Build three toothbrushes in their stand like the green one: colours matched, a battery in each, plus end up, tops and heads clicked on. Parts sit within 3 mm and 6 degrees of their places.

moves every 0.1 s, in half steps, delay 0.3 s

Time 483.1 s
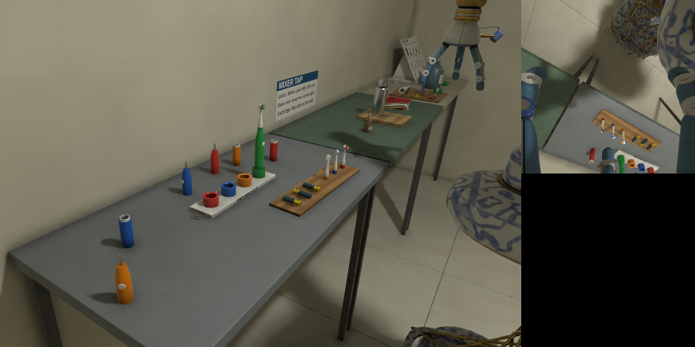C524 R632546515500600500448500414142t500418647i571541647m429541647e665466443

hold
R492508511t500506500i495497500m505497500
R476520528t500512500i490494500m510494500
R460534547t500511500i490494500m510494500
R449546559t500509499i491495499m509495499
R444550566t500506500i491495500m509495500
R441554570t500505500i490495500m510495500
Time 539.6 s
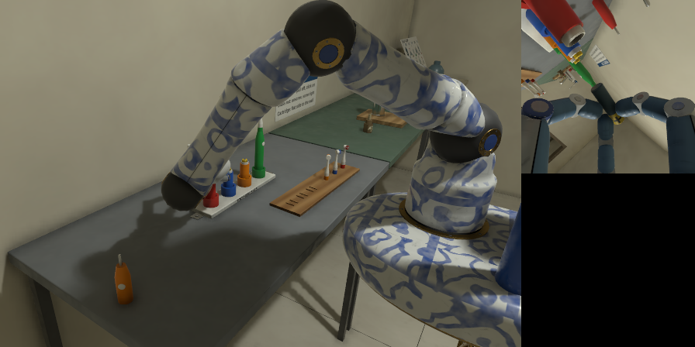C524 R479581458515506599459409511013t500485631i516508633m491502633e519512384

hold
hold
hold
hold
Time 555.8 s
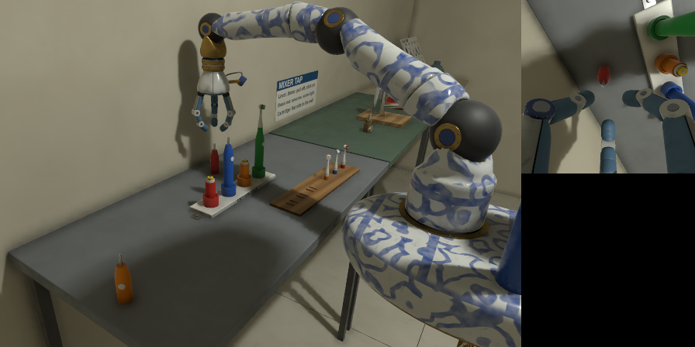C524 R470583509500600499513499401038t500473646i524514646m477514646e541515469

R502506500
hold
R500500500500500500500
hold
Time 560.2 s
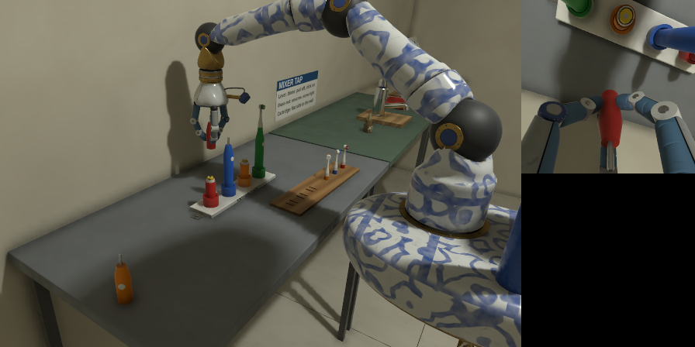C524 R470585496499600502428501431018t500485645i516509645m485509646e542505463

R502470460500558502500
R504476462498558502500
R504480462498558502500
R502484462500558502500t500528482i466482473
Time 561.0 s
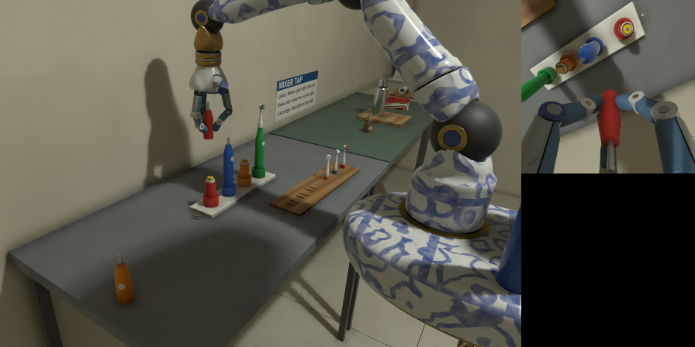C524 R471573479499600503401499510018t500485645i516509645m485509646e545492451

R506500462498558502500
R505504464498558502500
R507506467498558500500
R507512467498558500500
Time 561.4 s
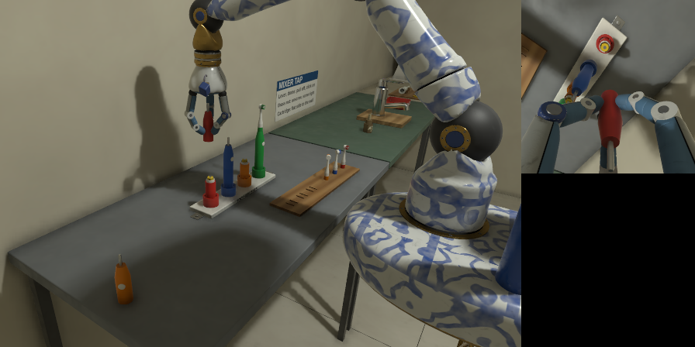C524 R472572471500600502414499551018t500486645i516509645m485509646e545488445

R504514468500558500500
R506520471498558500500
R505526475498558502500
R504532478498558502500e496500491
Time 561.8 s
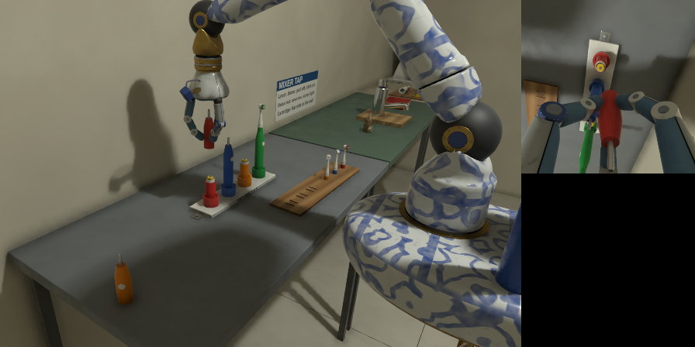C524 R473574464500600501444499583018t500486645i516509645m485509646e545485439

R504536482500556500500e493504495
R502536488500544500500
R501530494500530500500
R502518498500516500500t501526484i468484476m534481473
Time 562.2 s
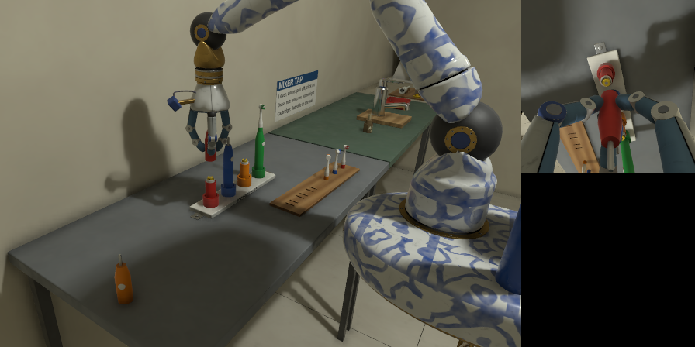C524 R474580458500600500484500599018t500486645i516509645m485509646e544484436

Rt501520488i474488483m528484480
Rt501520489i474488484m528485481
Rt501520489
R500500500t501520489
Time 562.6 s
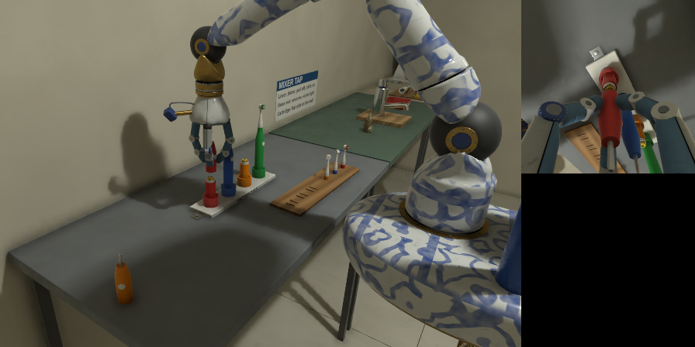C524 R474586457500600500503500600018t500486645i516510645m485509646e542485435

R496508499
R496516497498500500500
R496518497
R500516500
R500518500
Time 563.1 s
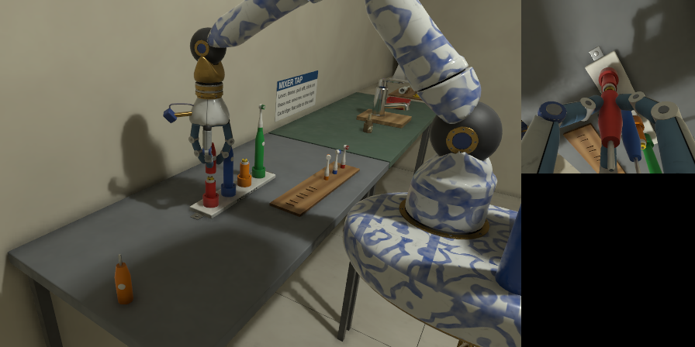C524 R474587457500600500503500600018t500485646i516510646m485509646e542486435

R500520500
R500520500
R500520500
R502524500t501521488i472488482m530484479
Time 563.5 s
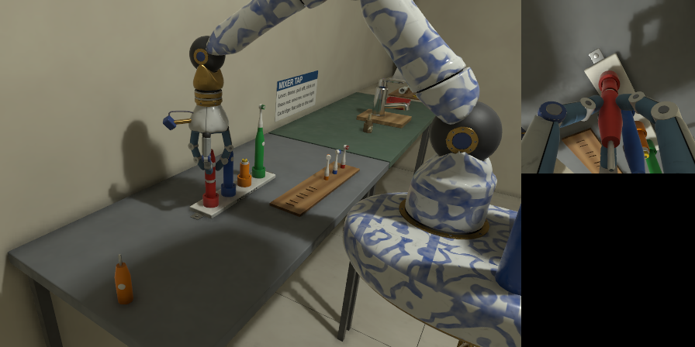C524 R473591457501600499503501600018t500485646i516510646m485509646e540487436

R500530500t500525485i471482478m531481476
Rt500527483i468481475m534480473
R500524500t500528481i467480473m535479471
R502512500
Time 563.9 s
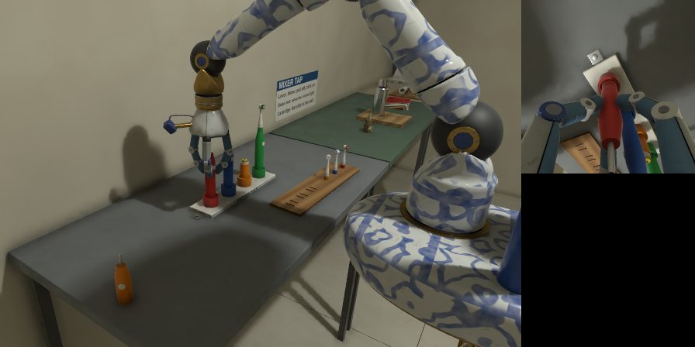C524 R473593457500600500503500600018t500486645i516510645m485509646e539488436

R502498500t500528482
R500488500
R500482500
R500484500t500523486i472484480m530482478
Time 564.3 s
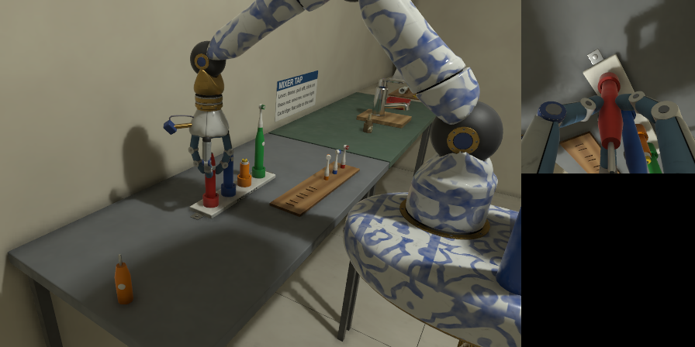C524 R473593457500600500503500600017t500486645i516509645m485509645e539488436

Rt500520489i476486484m526484483
hold
Rm526484482
hold
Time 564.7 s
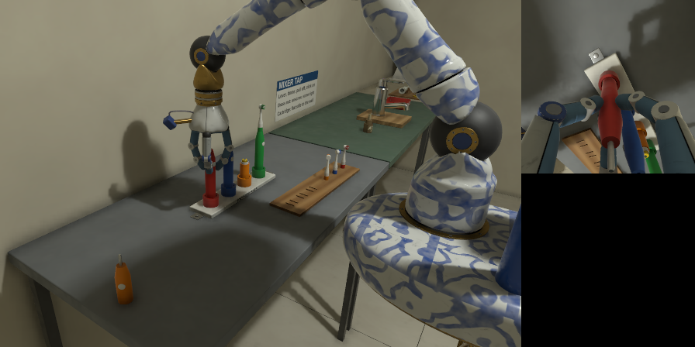C524 R473590457500600499503501600018t500485645i516509645m485509646e540487436

R500494500500494500500
R500488500500486500500
R500490500502476500500
R500496500502468500500
R500500500500462500500
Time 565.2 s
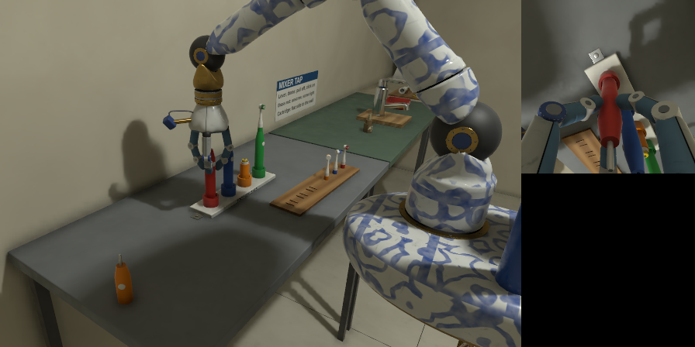C524 R473590457501600499501501600018t500485646i516509645m485509646e540487436

R500500500500460500500
R500500500500462500500t500522487i474485482m528483480
R500500500500462500500i475486483m527484481
R500500500500462500500t500521488i475486484
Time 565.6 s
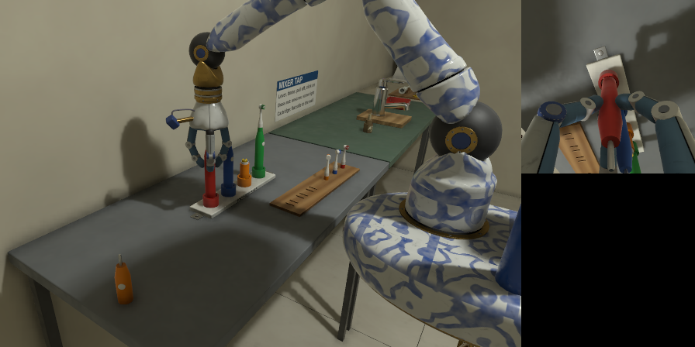C524 R473589457501600500479500598018t500485646i516509645m485509646e541487437

R500500500500464500500
R500506500500478500500
R500512500
R500514500
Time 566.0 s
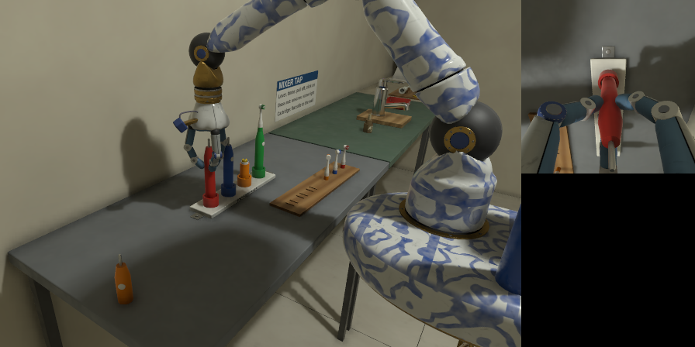C524 R473589457501600500452500588018t500485646i516509645m485509646e542487438

R500514500t500516491i481489488m521487487
R500510498t500506498i493496497m508495497
R500506498t500499500i501500500m499500500
Rt500499500i501501500m499501500
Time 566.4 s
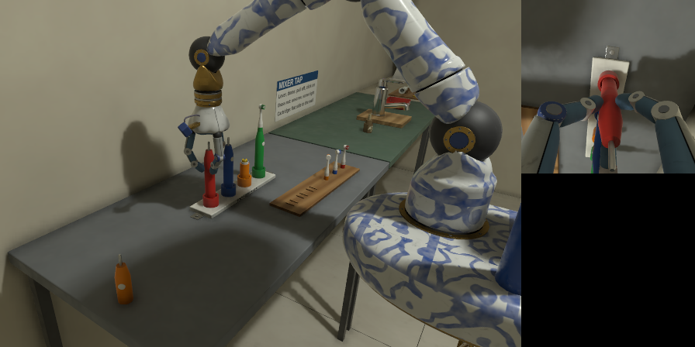C524 R473591457501600500444500583018t500485646i516509645m485509646e541488439

Rt500498500i501501500m499501500
Ri501501500m499501500
Rt500493500i505503500m495502500
Rt500491500i507504500m493504500
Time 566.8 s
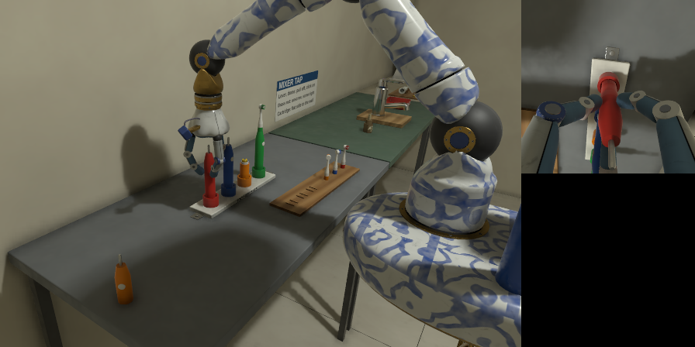C524 R473592457501600500444500583023t500483646i518510646m483510646e541489440

Ri505503500m495503500
Ri502501500
R500496500m499500500
R500474500
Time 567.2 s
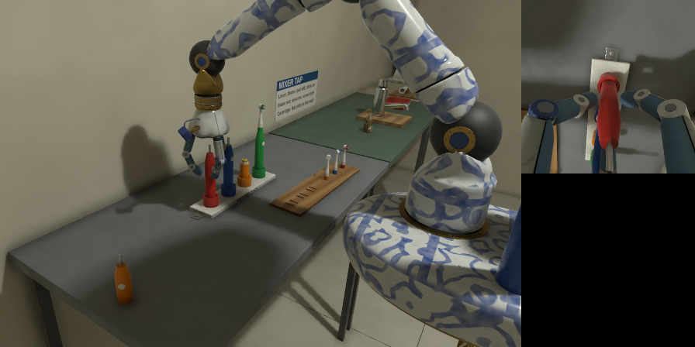C524 R473593457501600500444500583035t500476646i523513646m478513646e541489440

R500448500
R500424500500498500500
R497410495500494500500
R492412478500490500500
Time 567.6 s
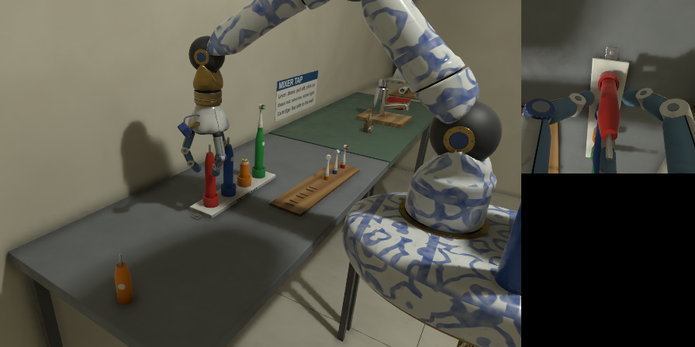C524 R473589457501600500444500583038t500473646i524514646m477513647e541488439

R487426454500486500500
R477452430500480500500e500494480
R471476411500476498500e487502481
R467498402498472500500
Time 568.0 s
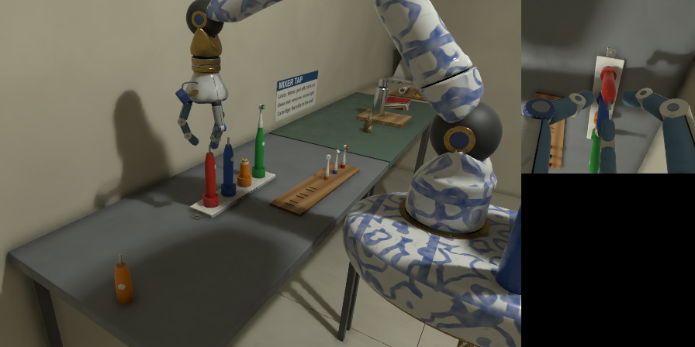C524 R472571453500600500440500580038t500473646i524514646m476513647e546483436

R467512400494472499500
R467524400494474501500
R467532400496478501500
R469534400498480502500
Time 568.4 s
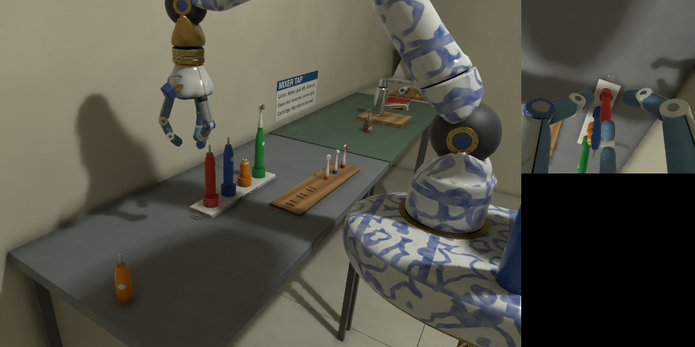C524 R466567434500600500426500567038t500473646i524514646m476513647e544482431

R469534400500482500500
R469536400500484500500
R471536402502484502500
R471536402502484502500
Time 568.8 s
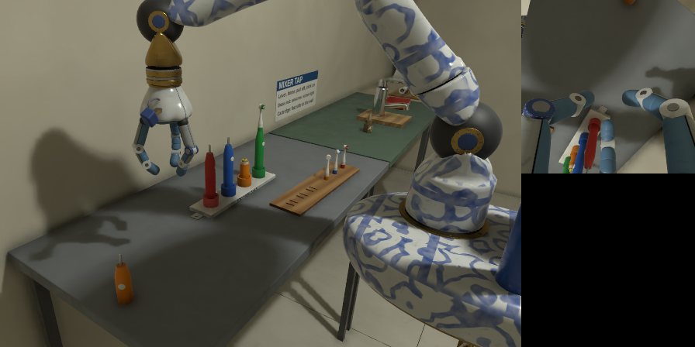C524 R459574413501600498416502554038t500473646i524514646m476513647e536487425

R471536402502486502500
R473536413500486502500
R480532429500488502500
R486528450500492502500
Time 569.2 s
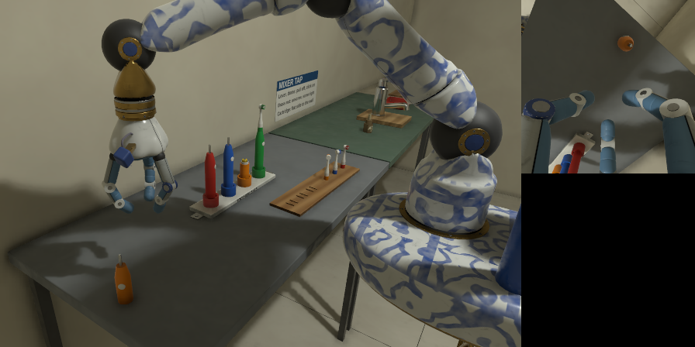C524 R452582392501600499410501544038t500473646i524514646m476513647e527494416

R490524467500494502500
R497514485
hold
R500500500500500500500
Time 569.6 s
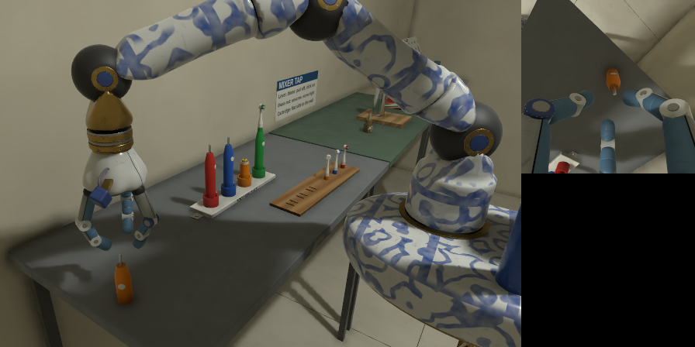C524 R448588378500600500407500537038t500473646i524514646m476513647e520503407

hold
hold
R495510503
R491524506
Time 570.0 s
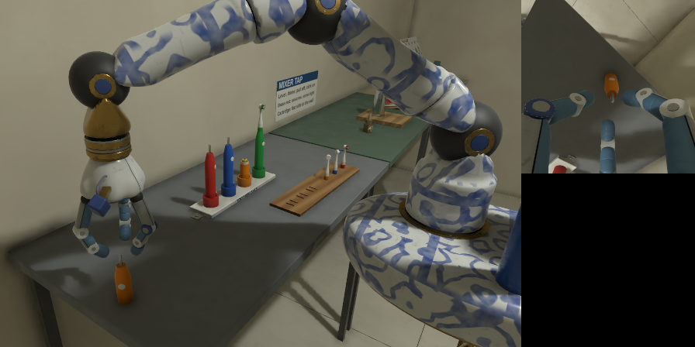C524 R447590377500600500407500536038t500473646i524514646m476513647e519504406

R491536504
R498542502
R500552500
R500558500e485526505
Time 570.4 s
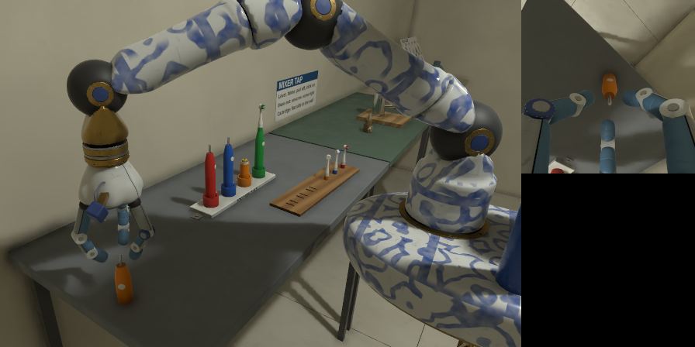C524 R446593378500600500407500536038t500473646i524514646m476513647e518506406

R500554500
R500542500t500502500i499499500m502499500
R502530500t500504500i497498500m504498500
R502520500t500504500m504498500
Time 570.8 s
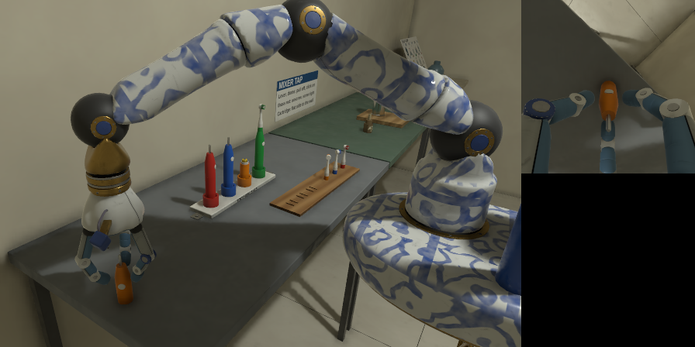C524 R446605378501600500407501536038t500473646i524514646m476513647e515511406

Rt500504500i497498500m504498500
R500502500t500504500i497498500m504498500
Rt500504500i497498500m504498500
Rt500504500i497498500m504498500
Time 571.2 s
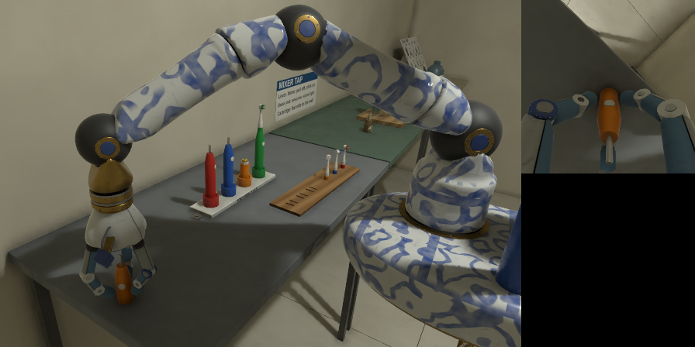C524 R446611378500600500407500536031t500477646i521512646m480512647e514514406

Rt500504500i497498500m504497500
Rt500500501i496498500m502499500
Rt500505498i494497498m507496497
Rt500517491i480489488m521487486
